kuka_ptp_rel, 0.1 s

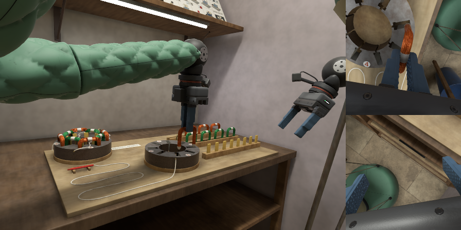R joints -23 23 -3 141 41 -86 -35, 413 -192 995, 27 47 -84, 86 -51 0, 110. L joints 33 39 -61 124 48 -102 -9, 531 103 984, 0 0 -100, -98 -20 0, 12. Torso joints 930. Base. Camera -12 406 1115, 89 -42 -15, -42 -91 6

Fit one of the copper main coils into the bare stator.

L: PTP_REL {A1 -0.03, A2 0.01, A3 -0.03, A4 -0.01, A5 -0.06, A6 0.05, A7 0.00}
L: GRIP(0.0)
